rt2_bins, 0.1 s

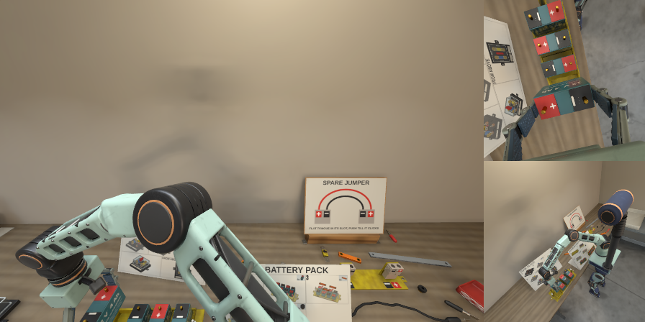R 249 560 187, 0 -1 -100, -100 -1 0, 109. Base. Camera 12 137 796, 90 0 -44, 0 -100 0

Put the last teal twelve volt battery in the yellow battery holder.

0 128 129 125 128 129 128 75 128 128 128
